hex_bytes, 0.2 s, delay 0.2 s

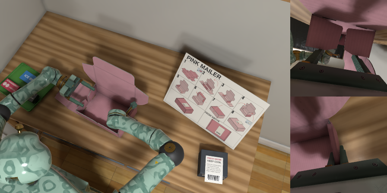R -79 1251 500, 21 91 36, 87 -1 -50, 9. L -290 1193 597, 86 23 -46, 47 -1 88, 89. Base. Camera 2100, 0 89 45, 100 0 0

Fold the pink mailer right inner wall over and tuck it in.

7CD7FF86E8028197F5ECB8008008008008008002DC800800800
